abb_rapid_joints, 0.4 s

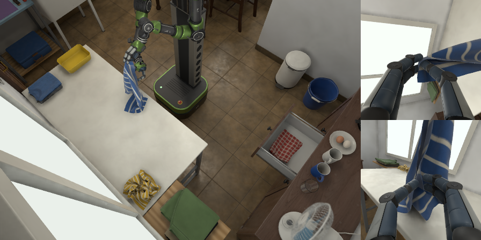R joints -21 0 51 110 -58 -60, 489 65 396, 80 58 12, 53 -79 30, 8, tips 0 -13 145, 12 12 146, -12 12 146. L joints -29 -9 132 -19 -91 28, 531 102 659, 97 9 -24, -24 -2 -97, 0, tips 0 6 146, 12 -4 148, -12 -1 146. Torso joints 842. Base. Camera 971 995 1827, -29 -31 -91, -68 73 -3
T_ROB_R: MoveAbsJ [-20.5,0.3,51.1,110.0,-58.5,-60.4], vmax, fine, tool0;
T_ROB_R: g_MoveTo 7.6;
T_ROB_R: Set_thumb [0.0,-12.7,144.6];
T_ROB_R: Set_index [11.5,11.9,145.6];
T_ROB_R: Set_middle [-11.5,12.1,146.2];
T_ROB_L: MoveAbsJ [-28.8,-9.4,131.7,-19.2,-91.2,28.3], vmax, fine, tool0;
T_ROB_L: g_MoveTo 0.0;
T_ROB_L: Set_thumb [0.0,5.9,145.9];
T_ROB_L: Set_index [11.5,-4.4,148.1];
T_ROB_L: Set_middle [-11.5,-1.4,146.1];
Set_torso [841.9];
Set_base [0.0,0.0,0.0];

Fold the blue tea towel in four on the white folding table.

T_ROB_R: MoveAbsJ [-20.7,0.6,51.1,110.0,-58.3,-60.2], vmax, fine, tool0;
T_ROB_R: g_MoveTo 0.5;
T_ROB_R: Set_thumb [0.0,-6.7,145.0];
T_ROB_R: Set_index [11.5,6.0,146.3];
T_ROB_R: Set_middle [-11.5,5.6,146.4];
T_ROB_L: Set_thumb [0.0,-21.6,128.9];
T_ROB_L: Set_index [11.5,19.8,134.6];
T_ROB_L: Set_middle [-11.5,18.8,134.9];
